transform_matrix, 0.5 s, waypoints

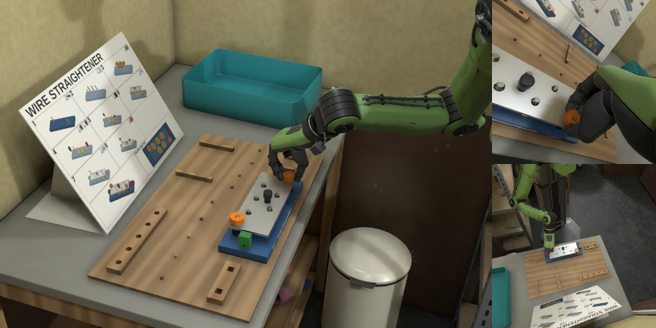R 381 -357 71, -8 -11 -99, 80 -60 0, 19, tips 11 27 124, 24 59 125, 5 63 125, -10 43 56. Base. Camera 569 703 808, -8 -83 -55, -100 8 2
matrix: 0.598 0.798 -0.081 0.381 0.790 -0.603 -0.110 -0.357 -0.136 0.001 -0.991 0.071; gripper: 0.019; thumb: 0.011 0.027 0.124; index: 0.024 0.059 0.125; middle: 0.005 0.063 0.125; ring: -0.010 0.043 0.056
base: 0.000 0.000 0.000

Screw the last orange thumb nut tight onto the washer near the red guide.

matrix: 0.766 0.643 -0.021 0.377 0.643 -0.766 -0.012 -0.360 -0.024 -0.004 -1.000 0.071; gripper: 0.004; thumb: 0.021 0.062 0.109; index: 0.021 0.043 0.118; middle: 0.005 0.044 0.116; ring: -0.010 0.042 0.056
